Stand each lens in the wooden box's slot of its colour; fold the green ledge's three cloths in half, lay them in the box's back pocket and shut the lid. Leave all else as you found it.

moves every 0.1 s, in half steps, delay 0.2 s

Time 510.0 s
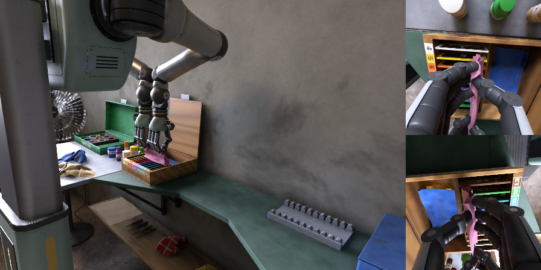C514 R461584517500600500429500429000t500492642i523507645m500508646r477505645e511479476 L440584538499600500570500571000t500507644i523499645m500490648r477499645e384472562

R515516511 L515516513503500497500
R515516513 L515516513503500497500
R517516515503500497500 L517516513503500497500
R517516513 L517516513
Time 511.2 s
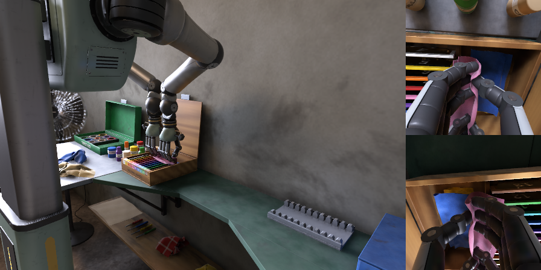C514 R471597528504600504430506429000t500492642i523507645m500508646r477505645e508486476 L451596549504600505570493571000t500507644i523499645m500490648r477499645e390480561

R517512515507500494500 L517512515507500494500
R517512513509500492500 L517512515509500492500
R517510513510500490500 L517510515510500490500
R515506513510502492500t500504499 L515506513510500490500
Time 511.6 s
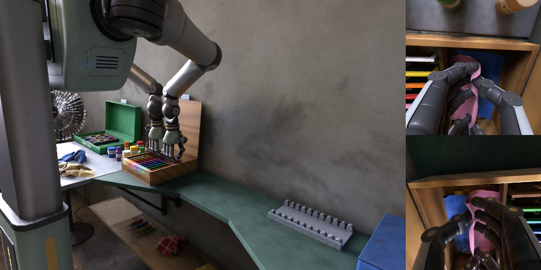C514 R476600532508599508430512430000t500492642i523506645m500508646r477505645e506487477 L454600553508599509570488570000t500507644i523499645m500490648r477499645e392481560

R512502510509502492500 L510504510509500492500
R509502506507500492500r500499500 L508502507507500494500
R507502503m500495499 L507500503505500495500
R504500501503500497500
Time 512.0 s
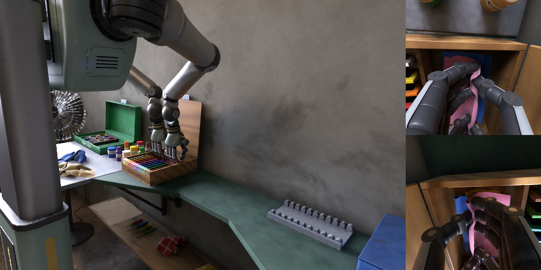C514 R479602535515598515430521431000t500492643i523506645m500509646r477505645e505488477 L458602556515598516569478569000t500507644i523499645m500490648r477499645e392483560

R502498498502500500500i500499500
Rm500494498r500499500 L500498498
Rt500504499
hold
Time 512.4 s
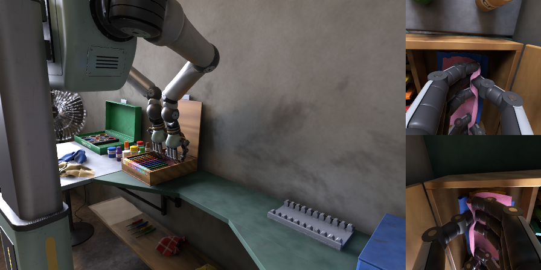C514 R480603536517597517431524431000t500492643i523506645m500509647r477504645e505489477 L459602557517597518568475569000t500507644i523499645m500490648r477499645e391484560

hold
Rt500505498i500499500r500498499
R499498496 L499498496
R497500495m500493498 L497500495498500500500
R494502491498500500500r500499500 L494502493
R492502490 L492502491498500502500
R492500491498498502500 L494502491498500502500
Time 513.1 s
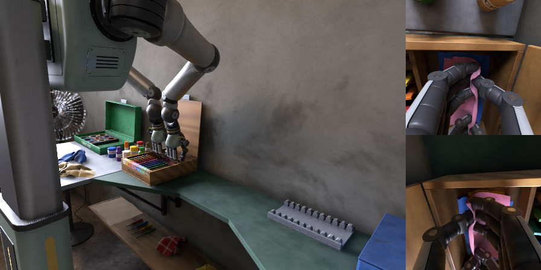C514 R479603536517597517431524431000t500492643i523504645m500509647r477503645e505489477 L458602557517597517568476569000t500507644i523499645m500490648r477499645e391484560

Rm500493497
hold
hold
hold
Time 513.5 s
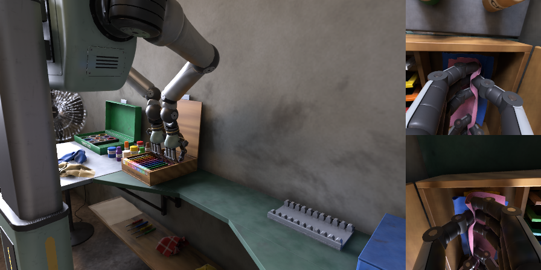C514 R478603535515598516432522430000t500492643i523504645m500509647r477503645e505489477 L457603556516597516569478569000t500507644i523499645m500490648r477499645e391484560

Rm500494497 Lt500495498
Rt500500499i500504501m500498499r500504501 Lt500500499i500495500m500504497r500495500
Rt500494501i500509501m500504499r500510501 Lt500507500i500489501m500498498r500489501
Rt500491501i500510501m500506499r500512501 Lt500510501i500487501m500495498r500487501
Rt500491502i500508501m500507500 Lt500510502m500493500
Rm500505500 Li500494501m500495500r500494501
Rt500497501 Lt500503501
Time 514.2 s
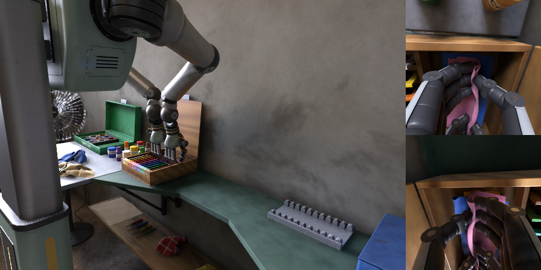C514 R478603535515598516432522430005t500489644i523511646m500511646r477510646e505489477 L457603556516597516569478569004t500511644i523491646m500490646r477491646e391484560

Lt500501500
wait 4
R501498496502500500500 L500496498
R502496498503500497500 L500494498502500498500
R502494498505502495500 L500492498505500495500
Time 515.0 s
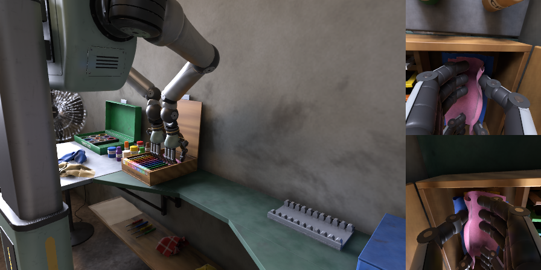C514 R478603535515598516432522430015t500483645i523515646m500516646r477515646e505489477 L457603556516597516569478569015t500517645i523485646m500485646r477485647e391484560

R500490498509502492500 L500490498509500492500
R502488498510500492500 L500488498509500492500
R502488500510500490500 L502488498509500492500
R504488499508500490500 L502490500510500492500
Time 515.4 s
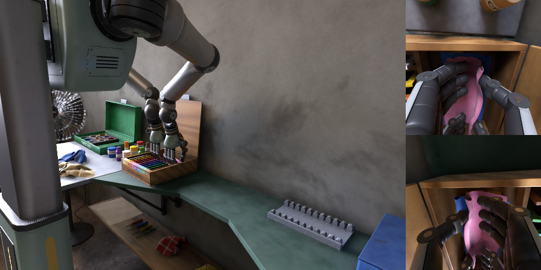C514 R479602535519596519432527432015t500483645i523515646m500516646r477515646e505489477 L457602556519596519568473568015t500517645i523485646m500485646r477485647e388484560

R502488500508500490500e500506498 L504488499510500490500
R502488500509500492500e503512495 L502488500509500492500
R502492498507500494500e503512495 L502490498507500494500
R503494497505500495500e503512495 L502492498
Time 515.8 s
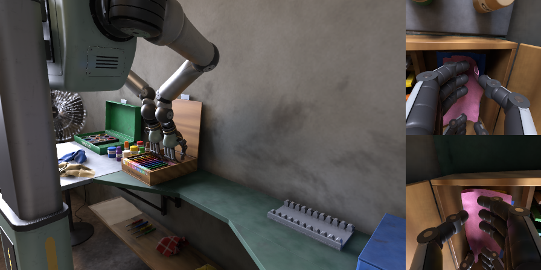C514 R479600536526593526434537434015t500483645i523515646m500516646r477515646e505488477 L458600557526593526566464566015t500517645i523485647m500485646r477485647e385484561

L502496498502500498500
hold
hold
hold
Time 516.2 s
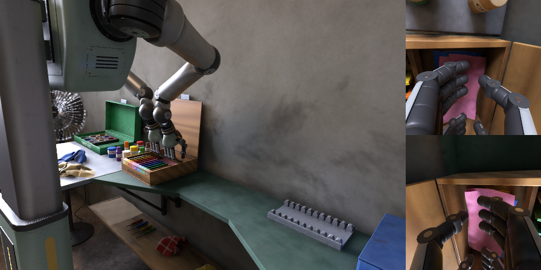C514 R480599536529591529436541435015t500483645i523515646m500516646r477515646e506490476 L458598557528591529564460565015t500517645i523485647m500485646r477485647e384484561

R499486496t500497500i500503500m500502500r500503500 L497490497t500502500i500498500m500498500r500498500
R497474495t500494500i500507500m500506500r500507500 L497482495
R496460491t500490500i500510500m500509500r500510500 L497472495502500500500r500498500
R497448486498500502500t500489500i500511500m500510500r500510500 L496462493502500498500
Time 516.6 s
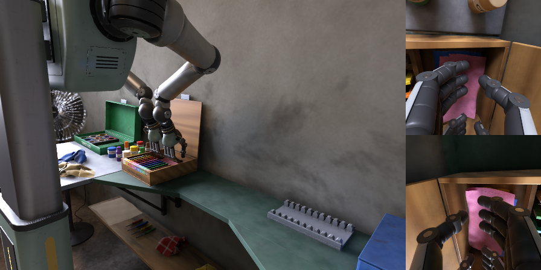C514 R479597536529591529436541436017t500482645i523516647m500516646r477516646e506490476 L458597557529591529564460565016t500517645i523484647m500484646r477484647e383483561

R500440473497500503500 L496454493502500498500
R506440460495500503500i500504500r500504500 L494450493
R510442451495500505500m500502500 L492448493505500497500
R513448444495500507500e540446485 L494446493507500494500
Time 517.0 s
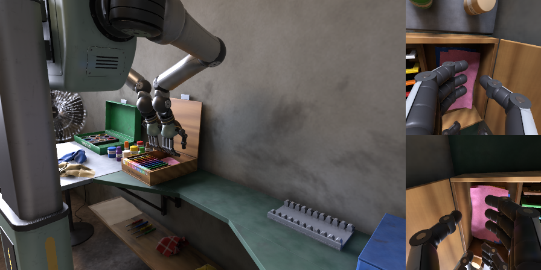C514 R479586532528592528435539435037t500472645i523527647m500526646r477526646e510484476 L457589556530591530564458564018t500519645i523483647m500483646r477483647e380479561

R516456439493500508500e535436484 L492448493507500492500e472482502
R517462437491500506500e533438481 L491448496507500492500e476474501
R518470433493500506500e535454474 L493446497507500494500e480476500
R519480428493500506500e542474467 L495448497507500494500e480482500
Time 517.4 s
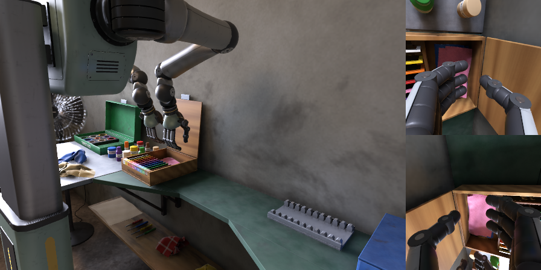C514 R482575520523594524433533433039t500470645i523527647m500527647r477527646e519473472 L455577555534588534562452562018t500519645i523483647m500483646r477483647e374475562

R523488426493500506500 L499448496509500492500e482480500
R523494426495500505500 L500448498509500494500
R523496426495500505500 L500448500507500494500
R523498428495500503500 L500448502507500492500
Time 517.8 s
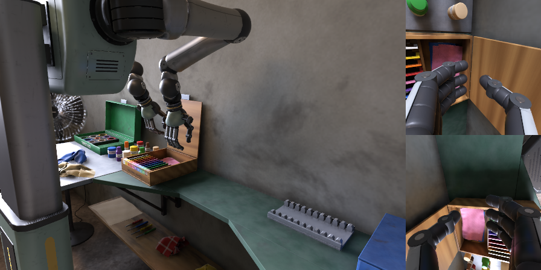C514 R486572504519596519432527432040t500470645i523527647m500527647r477527646e528466465 L454566555538584538559446559018t500519645i523483647m500483646r477483647e369470562

R521498428495500503500 L500448502507500492500
R519496428495500505500 L502448502507500494500
R521498426495500505500 L502448502507500494500
R525498425495500505500e536496447 L505446503507500492500
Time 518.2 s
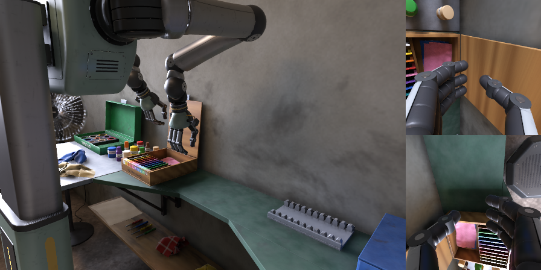C514 R491571488516597516431522431040t500470645i523527647m500527647r477527646e537465456 L455555556543580542556440557018t500519645i523483647m500483646r477483647e365466561

R523498426495500505500e535494443 L504448501507500492500
R520498430495500503500 L502450502507500494500
R519498437495500503500 L502456502507500494500
R516498450497500503500 L502464502505500495500
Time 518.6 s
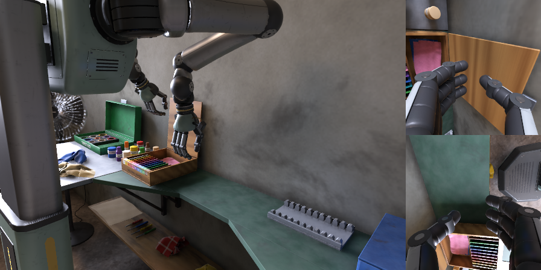C514 R495571472512599512431517430040t500470645i523527647m500527647r477527646e545464443 L455543557547575546553434553018t500519645i523483647m500483646r477483647e362461560

R511498463498500502500 L502474500503500497500
R507498476e512510469 L500482500e506482499
R503498487498500500500e506512482 L500490500502498500500e506490499
Re503506493 Le506500501
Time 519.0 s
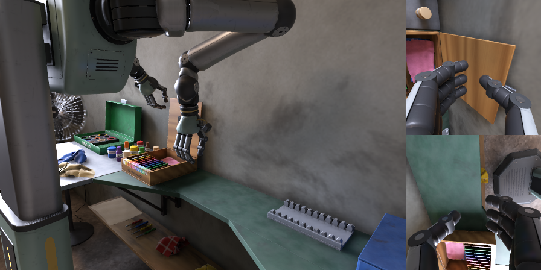C514 R498571463510599510430514430040t500470645i523527647m500527647r477527646e551464433 L456537558549572548551431551018t500519645i523483647m500483646r477483647e360458560

hold
R498500498
hold
hold
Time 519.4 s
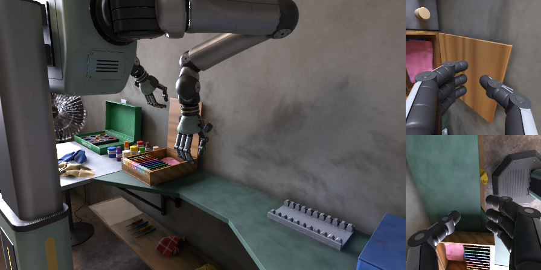C514 R499570462510599510430514430040t500470645i523527647m500527647r477527646e551466430 L456536558549572549551431551018t500519645i523483647m500483646r477483647e361457560

hold
hold
R498500498
hold
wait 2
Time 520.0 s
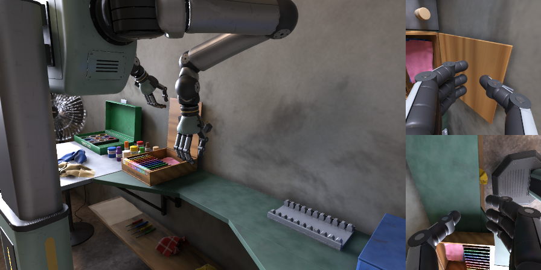C514 R499571462510599510430514430040t500470645i523527647m500527647r477527646e551466431 L456536558549572549551431551018t500519645i523483647m500483646r477483647e361457560

B496498500
B486494500
B472487500
B460481500
L496490480 B454478500
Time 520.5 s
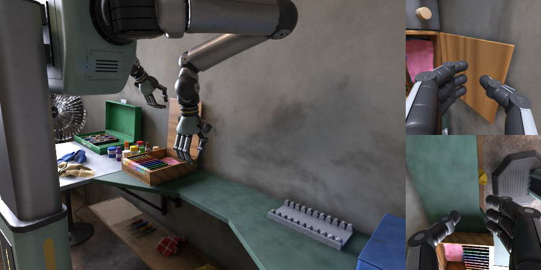C514 R498571460510599509430513430040t500470645i523527647m500527647r477527646e550466428 L456537557549572549551431552018t500519645i523483647m500483646r477483647e361457557

B452478500
B458480500
B467484500
B481491500
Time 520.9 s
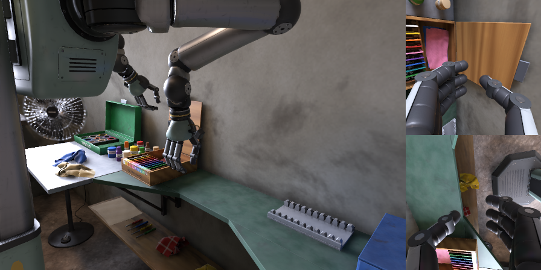C514 R492570438510599510430514430040t500470645i523527647m500527647r477527646e545466408 L450535534549572550551430551018t500519645i523483647m500483646r477483647e356457537

hold
hold
hold
hold
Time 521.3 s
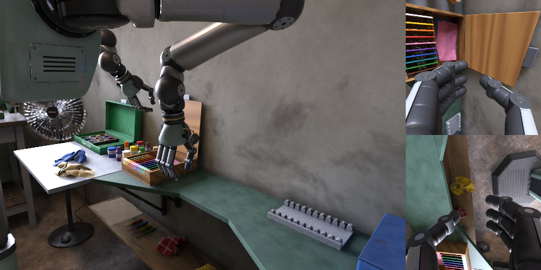C514 R490571428510599510430514430040t500470645i523527647m500527647r477527646e543466397 L447535524549572550551430551018t500519645i523483647m500483646r477483647e353457526

hold
hold
hold
hold
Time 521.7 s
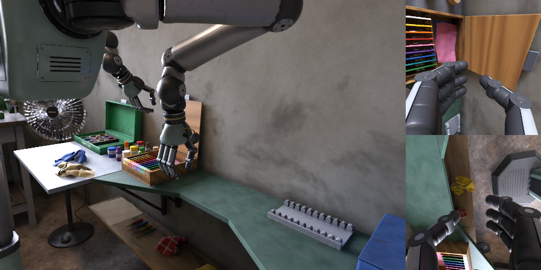C514 R490571429510599509430514430040t500470645i523527647m500527647r477527646e543466398 L447536526549572549551431551018t500519645i523483647m500483646r477483647e353457527

hold
hold
L505494503
L512486510502500498500
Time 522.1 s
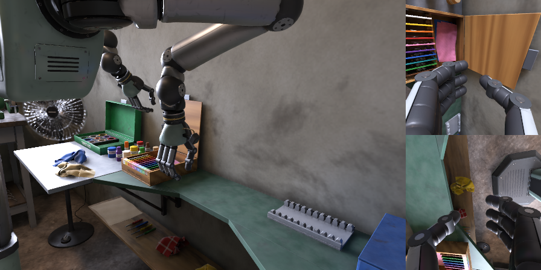C514 R490571429510599510430514430040t500470645i523527647m500527647r477527646e543466398 L448536525549572549551431551018t500519645i523483647m500483646r477483647e353457527

L520482518
L528478527503500497500
L536474535503500497500
L539472541503500497500
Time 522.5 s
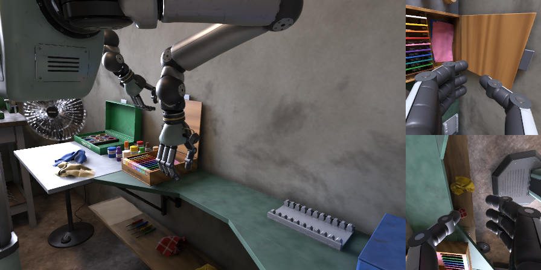C514 R490571429510599510430514430040t500470645i523527647m500527647r477527646e543466398 L450534528549571550550430551018t500519645i523483647m500483646r477483647e353457527

L540470543503500495500
L539472541505500495500e515492501
L541476540505500497500e521492502
L544478542503500497500e525496503
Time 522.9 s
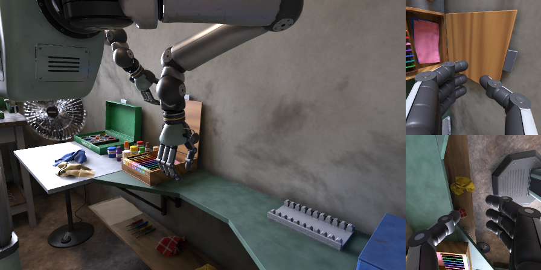C514 R490571429510599510430514430040t500470645i523527647m500527647r477527646e543466398 L459528537551569552548427549018t500519645i523483647m500483646r477483647e355456527

L544486542503500497500e525498503
L544488544503500495500
L539490537
L529492529502500498500
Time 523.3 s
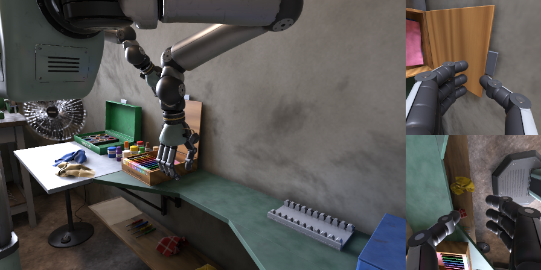C514 R490571429510599510430514430040t500470645i523527647m500527647r477527646e543466398 L468524547552566553547425547018t500519645i523483647m500483646r477483647e361454527

L521494520
L513496512
L507496503502500500500
hold
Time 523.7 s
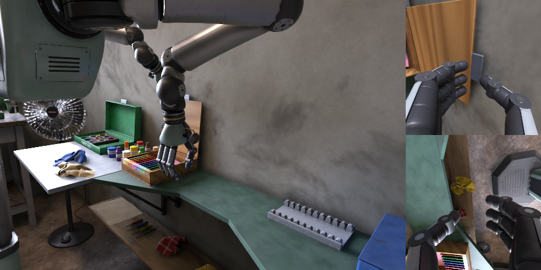C514 R490571429510599510430514430040t500470645i523527647m500527647r477527646e543466398 L476523555553565554545424546018t500519645i523483647m500483646r477483647e365455528

hold
L498498498
hold
L500498500
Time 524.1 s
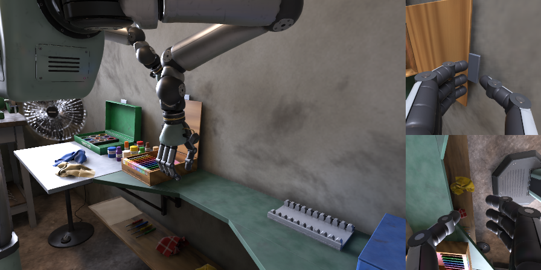C514 R490571429510599510430514430040t500470645i523527647m500527647r477527646e543466398 L477523555554564555545424546018t500519645i523483647m500483646r477483647e366455528

L502500500
L504502501
L507504503500502498500
L507504505
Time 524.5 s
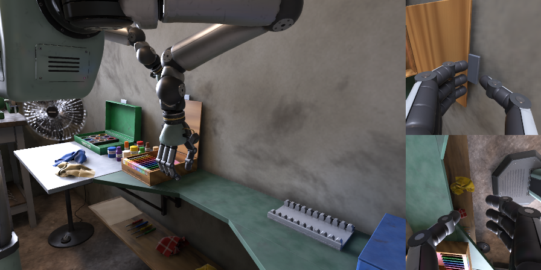C514 R490571429510599510430514430040t500470645i523527647m500527647r477527646e543466398 L477523556554564555545424546018t500519645i523483647m500483646r477483647e366455528

L503504505
L505504503
L505504503
L502502502
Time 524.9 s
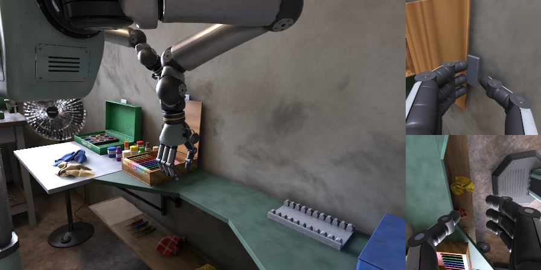C514 R490571429510599510430514430040t500470645i523527647m500527647r477527646e543466398 L478524557555564554545423546018t500519645i523483647m500483646r477483647e366456528

L500502500
hold
L500500498
hold
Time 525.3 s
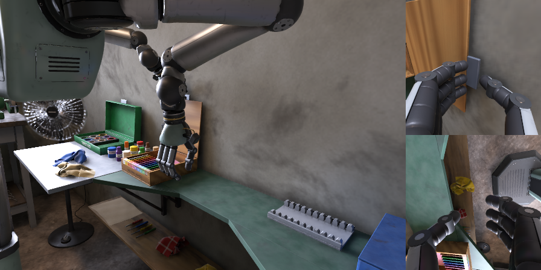C514 R490571429510599510430514430040t500470645i523527647m500527647r477527646e543466398 L479525558554564554545423546018t500519645i523483647m500483646r477483647e367457528

L500500498
hold
L500500498
hold
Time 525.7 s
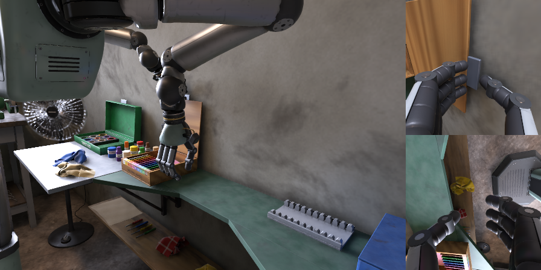C514 R490571429510599510430514430040t500470645i523527647m500527647r477527646e543466398 L479526558555564554545423546018t500519645i523483647m500483646r477483647e367457528

L497500497
L497500497
L500500498
L500500498
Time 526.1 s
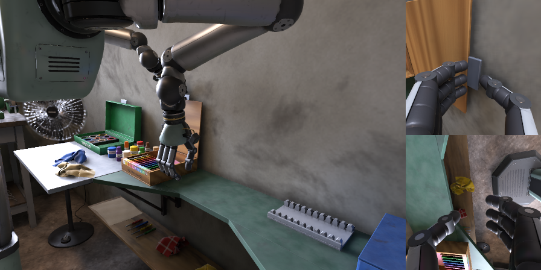C514 R490571429510599510430514430040t500470645i523527647m500527647r477527646e543466398 L479526558555564554545423546018t500519645i523483647m500483646r477483647e367457528

L499502496
hold
L498500498
L498500498
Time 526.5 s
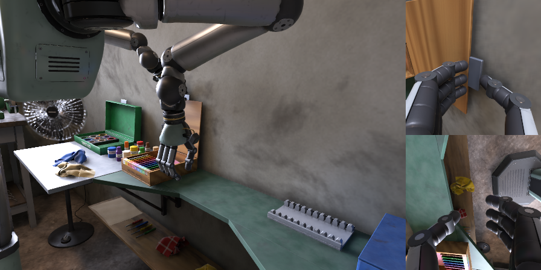C514 R490571429510599510430514430040t500470645i523527647m500527647r477527646e543466398 L479527558555564554545423546018t500519645i523483647m500483646r477483647e368457529

hold
L500500498
L500502498
hold
L499502496
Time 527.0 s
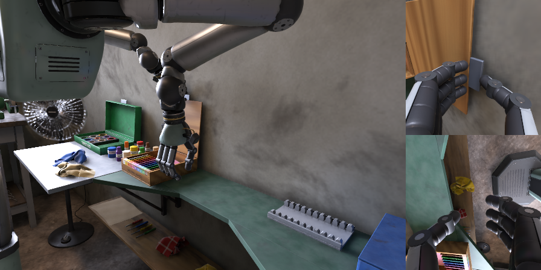C514 R490571429510599510430514430040t500470645i523527647m500527647r477527646e543466398 L479527558555564554545423546019t500519645i523483647m500483646r477483647e367458529

hold
L500502498
L500498498
hold
Lt500498500
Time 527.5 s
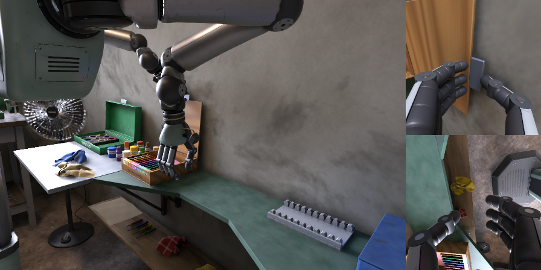C514 R490571429510599510430514430040t500470645i523527647m500527647r477527646e543466398 L479527558555564554545423546019t500520645i523483647m500483646r477483647e368458529

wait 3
L497500497
L497500495t500498499
L494500493500500502500
L492500490
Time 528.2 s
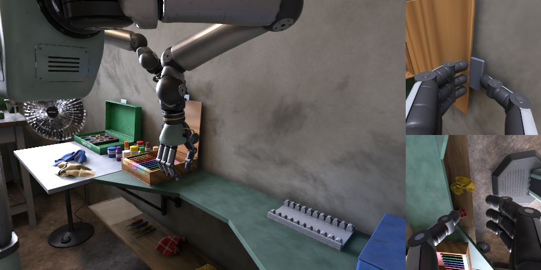C514 R490571429510599510430514430040t500470645i523527647m500527647r477527646e543466398 L479527558555564554545423546019t500520645i523483647m500483646r477483647e367458529

L491500488
L489498486500498502500t500497499
L489500486498498502500
L489500486
